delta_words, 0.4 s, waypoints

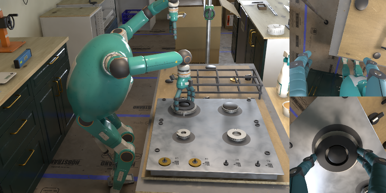R 152 772 1430, 1 100 0, 65 0 76, 100, tips 0 -61 145, 12 55 147, -12 57 147. L 158 637 2142, 0 100 1, 7 1 -100, 126, tips 0 75 145, 12 -74 147, -12 -74 147. Base. Camera 868, -2 45 89, 100 5 0

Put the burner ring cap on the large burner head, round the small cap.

R up 18 away 3 tipaway 0 open 12t500496500i500508500m500507500 L right 0 B500500500
